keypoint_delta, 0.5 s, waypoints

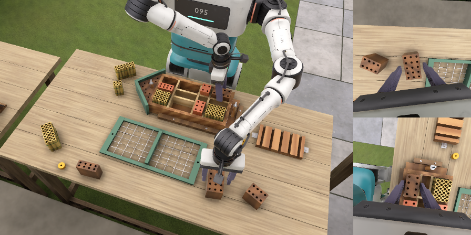R 193 956 766, 14 99 -4, -32 0 -95, 55. L 143 952 385, 0 100 0, -99 0 15, 73. Base. Camera 1029, 0 83 56, 100 -1 0

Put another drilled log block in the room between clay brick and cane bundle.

R500500500 L499514500529501497472501504 B500500500
